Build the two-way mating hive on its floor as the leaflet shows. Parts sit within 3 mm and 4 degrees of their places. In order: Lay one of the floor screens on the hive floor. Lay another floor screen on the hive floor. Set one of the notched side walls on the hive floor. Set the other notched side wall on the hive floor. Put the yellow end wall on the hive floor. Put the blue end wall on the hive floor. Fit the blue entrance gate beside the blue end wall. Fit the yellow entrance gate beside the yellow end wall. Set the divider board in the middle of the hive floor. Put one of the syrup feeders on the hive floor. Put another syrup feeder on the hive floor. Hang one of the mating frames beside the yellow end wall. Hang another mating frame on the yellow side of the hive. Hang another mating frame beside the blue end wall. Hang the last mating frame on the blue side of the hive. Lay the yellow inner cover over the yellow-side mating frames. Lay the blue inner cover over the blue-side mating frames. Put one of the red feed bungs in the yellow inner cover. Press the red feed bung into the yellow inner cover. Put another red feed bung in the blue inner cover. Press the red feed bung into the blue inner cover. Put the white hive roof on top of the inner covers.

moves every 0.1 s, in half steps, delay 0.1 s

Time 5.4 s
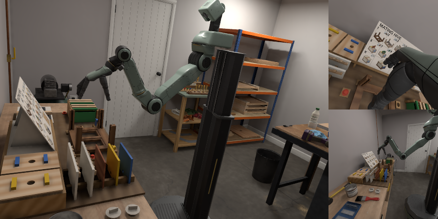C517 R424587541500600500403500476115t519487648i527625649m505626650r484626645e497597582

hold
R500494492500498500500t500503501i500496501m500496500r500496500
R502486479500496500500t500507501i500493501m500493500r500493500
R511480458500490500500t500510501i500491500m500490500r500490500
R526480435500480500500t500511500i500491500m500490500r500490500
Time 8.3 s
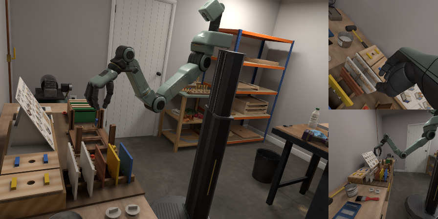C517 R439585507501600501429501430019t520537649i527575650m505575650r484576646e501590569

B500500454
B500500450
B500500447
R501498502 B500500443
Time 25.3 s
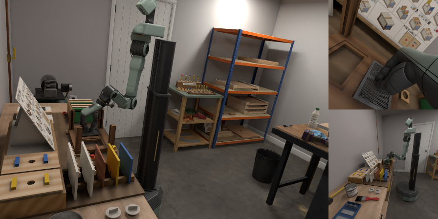C517 R406652590499600500411499454003t520543648i527565651m505566650r484559646e453629684

R498508501
R500508500
R502506499
R506504498
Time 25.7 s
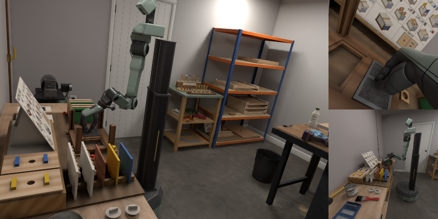C517 R405654590493600499410494456003t520543648i527565651m505566650r484559646e455630685

R504504499498500499500
R500504500496500495500
R496506501498500492500
R494506502498500494500
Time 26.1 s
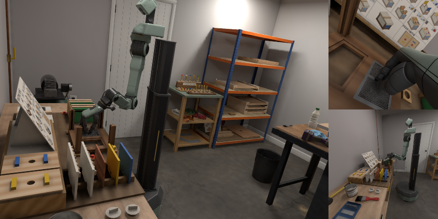C517 R406655589496600498410495456003t519543648i527565651m505566650r484559646e455630686

hold
hold
hold
Rt501505499i500496499m500498499
Rt501500500i500499500m500499500
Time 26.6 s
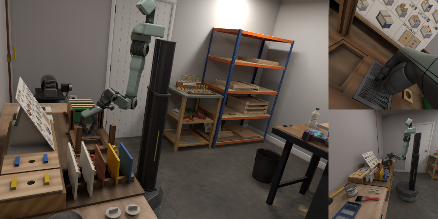C517 R405656589498600497410497456004t519543648i527565651m505566650r484559646e454630686

Rt500499500i500501500m500501500r500501500
R500502500
Rt500500499i500501500m500502500r500502500
Rt500499500i500501500m500502500r500502500
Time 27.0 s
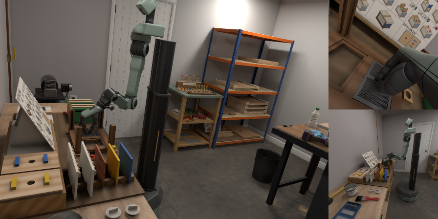C517 R405656589498600497410497456006t520541649i527566651m505567650r484560646e454630686

Rt500495500i500506500m500505500r500506500
Rt500490500i500512499m500509500r500512500
Rt500489500i500513499r500512500
Rt500490500i500506499r500510500
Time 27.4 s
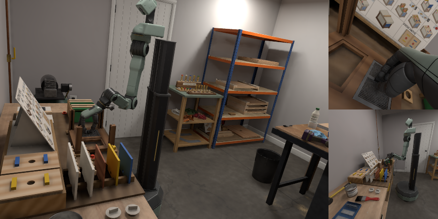C517 R405656590498600497410497456020t520535648i527574651m505574650r484569646e454630686

Ri500501500r500506500
Ri500498500
Rt500498501
Rt500499501
Rt500500501
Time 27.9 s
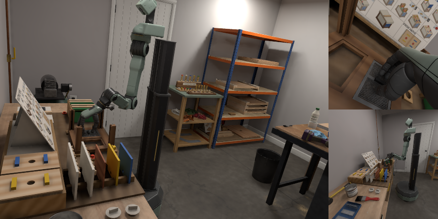C517 R405656589498600497410497456029t520529648i527577650m505577650r484577646e454630686

hold
Rt500501501
R500492500t500504500i500498500m500498499r500498500
R500474500t500507500
R496456509500500500500t500505499i500498500r500499500
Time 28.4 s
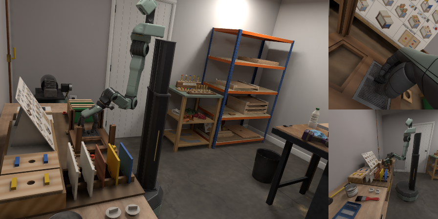C517 R405654590498600497410497456025t520532649i527576650m505576650r484576646e454630686

R493446527t500507498i500496499m500498500
R484444548t500501500i500499500m500500501
R469450569t500500501i500501500
R451458580502500499500m500501500
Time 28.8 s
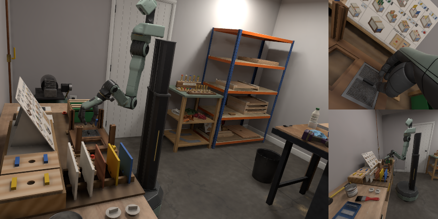C517 R402643597498600497410497456018t520537648i527573650m505575650r484576646e454630686

R438466577
R428474569
R418478564
R412480557
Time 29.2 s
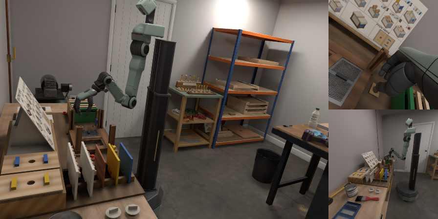C517 R388636614499600497410498456019t520537649i527575650m505575650r484576646e452630691

R408482552
R404486545
R403488539
R400490536
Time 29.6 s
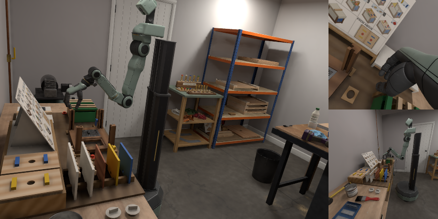C517 R367632624499600497410498456019t520537649i527575650m505575650r484576646e444629689

R399492534
R399496532502500501500
R399498532
R396500530
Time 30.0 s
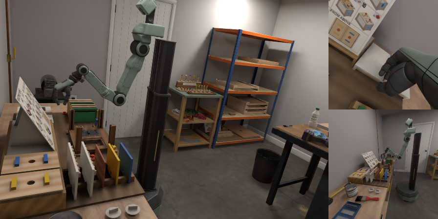C517 R345631632499600498410499455019t520537649i527575650m505575650r484576646e431626686

R398502528
R397506526500500500500
R398512528
R400518527501498502500
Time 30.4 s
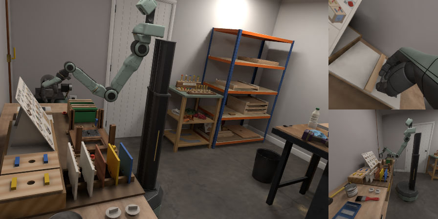C517 R322632638500600499411500455019t520537649i527575650m505575650r484576646e416620685

R402522529
R412528528501500502500
R432536523
R454538515501500502500
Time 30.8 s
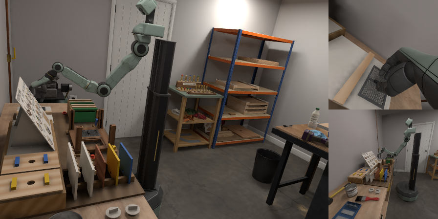C517 R301637645501600499411501454019t520537649i527575650m505575650r484576646e403612686

R479534506
R496524499
R503514497502500501500
hold
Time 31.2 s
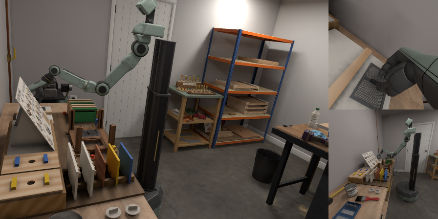C517 R297644646501600500411500454019t520537649i527575650m505575650r484576646e400611687

hold
hold
R500514500
R500528500
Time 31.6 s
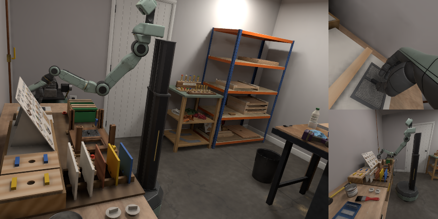C517 R297644646500600500411500454019t520537649i527575650m505575650r484576646e401611687

R502532499498500501500
R501528498
R499518498
R500506500
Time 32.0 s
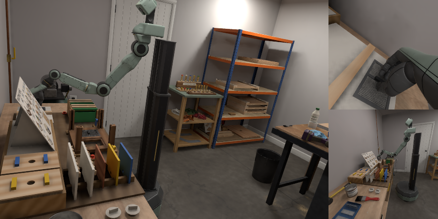C517 R297651646500600500411500454019t520537649i527575650m505575650r484576646e402612688

hold
Rt500504499i500498500m500498500r500498500
Rt500507500i500495500m500495500r500494500
hold
Rt500505500i500495500m500495500r500494500
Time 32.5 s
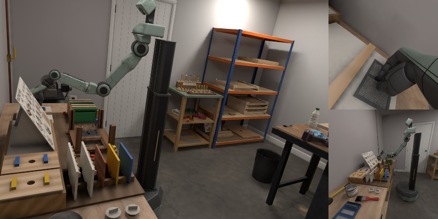C517 R297651646500600500411500454014t520540649i527573650m505573650r484574646e402612688

Rt500506500i500495500m500495500r500494500
Rt500506500i500495500m500495500r500494500
Rt500502499i500499499m500499499
Rt500506497i500497498m501499498
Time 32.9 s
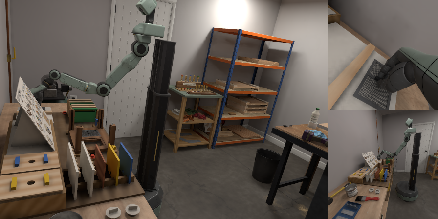C517 R297650646500600500411500454005t520544650i527568651m505568651r484566646e402612688

Rt501510496i500495498m501498498r500499500
Rt501511496
Rm500497499
Ri499494498
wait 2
R503484497
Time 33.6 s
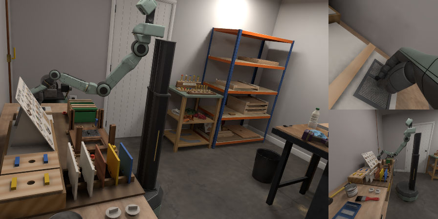C517 R297651646500600500411500454004t520546648i527568650m505569650r484563646e402612688

R512466492
R532450481
R553444467
R569442456
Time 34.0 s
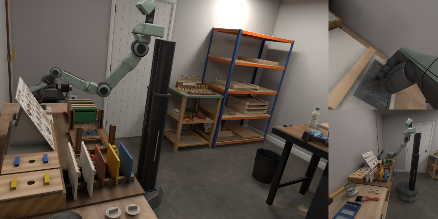C517 R300645644500600499411500454004t520546648i527568650m505569650r484563646e404613687

R579446447
R580450443
R582452443
R581456441
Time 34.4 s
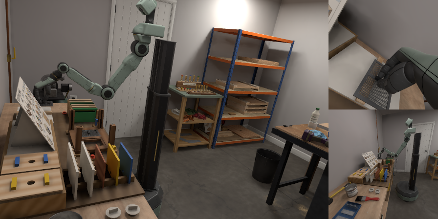C517 R317633633499600500411499454004t520546648i527568650m505569650r484563646e411616682

R583458438
R582462436
R584466434
R584470434
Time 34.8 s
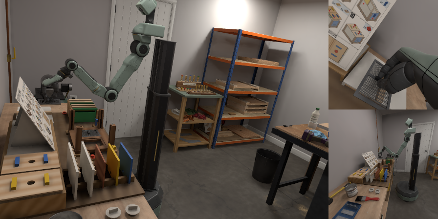C517 R335623620499600500411499454004t520546648i527568650m505569650r484563646e417618676

R584472434
R583476432
R583482432
R585488431
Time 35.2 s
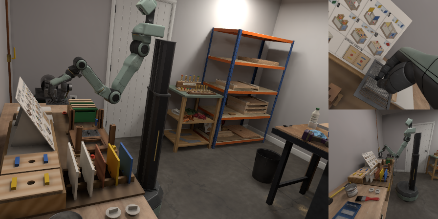C517 R353617605499600500411499454004t520546648i527568650m505569650r484563646e424618669

R585492431
R585500433
R586508435
R587514437
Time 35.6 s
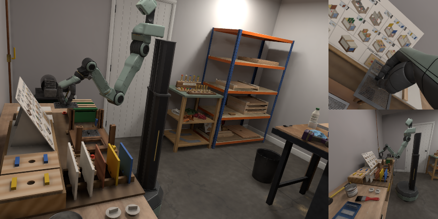C517 R372616590499600500411499454004t520546648i527568650m505569650r484563646e432618661

R587520439
R586530441
R584538444t501509498
R581546449
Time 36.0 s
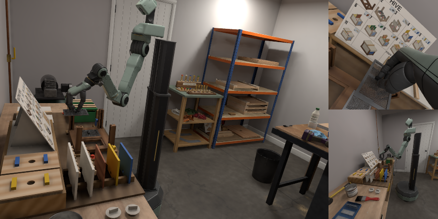C517 R392621577499600500411500454004t520546648i527568650m505569650r484563646e441618657

R581554453
R576564461
R570572467
R559580474
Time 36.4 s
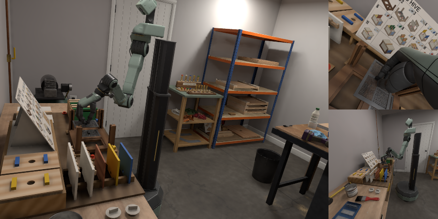C517 R410633566499600500411499454004t520546649i527568650m505569650r484563646e450619657

R545580482499500498500
R525566491
R510546497
R500524500
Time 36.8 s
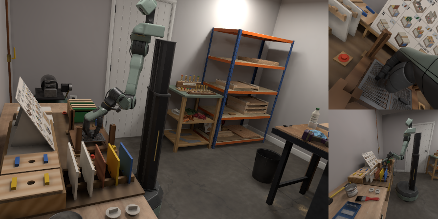C517 R420649562500600501411500454004t520546649i527568650m505569650r484563646e454621660

hold
hold
hold
R501500502502498506500
